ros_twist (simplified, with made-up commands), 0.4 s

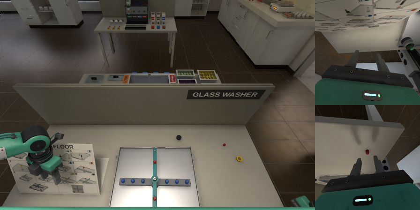R 181 -559 68, -13 48 -87, -97 -26 0, 38. L 299 427 240, -33 10 -94, -31 -95 0, 53. Base. Head 0 48. Camera 132 -1 867, 67 0 -74, 0 -100 0

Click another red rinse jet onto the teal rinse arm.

right_twist: {linear: {x: -0.011, y: 0.034, z: -0.052}, angular: {x: 0.00, y: 0.00, z: 0.00}}
right_gripper: {position: 0.038}
left_twist: {linear: {x: 0.000, y: 0.000, z: 0.000}, angular: {x: 0.00, y: 0.00, z: 0.00}}
left_gripper: {position: 0.053}
cmd_vel: {linear: {x: 0.000, y: 0.000}, angular: {z: 0.000}}
head: {pan: 0.00, tilt: 0.00}
